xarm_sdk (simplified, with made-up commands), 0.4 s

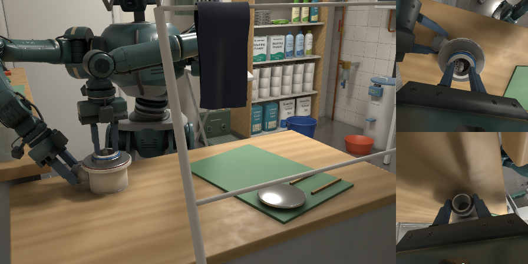R 516 -126 35, -2 59 -81, -100 -3 0, 50. L 514 -41 107, 0 -1 -100, -42 91 -1, 34. Base. Camera 1381 179 444, -94 1 -33, 2 100 -2
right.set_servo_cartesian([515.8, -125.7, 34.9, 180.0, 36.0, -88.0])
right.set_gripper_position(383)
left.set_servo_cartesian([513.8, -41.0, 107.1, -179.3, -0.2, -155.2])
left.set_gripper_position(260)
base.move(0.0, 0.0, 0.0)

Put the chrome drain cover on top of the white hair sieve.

right.set_servo_cartesian([515.9, -125.6, 34.9, 179.9, 35.9, -87.9])
right.set_gripper_position(307)
left.set_servo_cartesian([513.4, -41.5, 107.7, -179.6, -0.1, -155.2])
left.set_gripper_position(708)
base.move(-0.1, 0.0, 0.0)
